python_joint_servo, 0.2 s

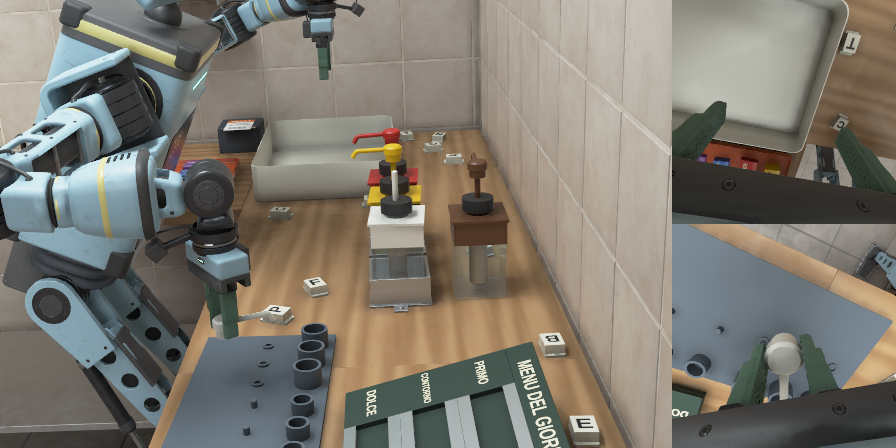R joints 132 116 -111 123 -99 90 -26, 254 -549 99, 0 0 -100, -56 83 0, 32. L joints 123 78 -73 117 104 -112 41, 383 404 291, 0 0 -100, -2 -100 0, 110. Torso joints 424. Base. Camera 481 -1792 684, -4 94 -33, 100 2 -6
right.servo_j([2.306, 2.025, -1.929, 2.144, -1.724, 1.572, -0.452])
right.gripper.move(0.032)
left.servo_j([2.149, 1.362, -1.275, 2.041, 1.814, -1.946, 0.715])
left.gripper.move(0.110)
torso.move(0.424)
base.move(0.000, 0.000, 0.000)

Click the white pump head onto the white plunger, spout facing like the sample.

right.servo_j([2.329, 1.906, -1.908, 2.189, -1.671, 1.610, -0.619])
right.gripper.move(0.000)
left.servo_j([2.150, 1.362, -1.274, 2.041, 1.814, -1.947, 0.715])
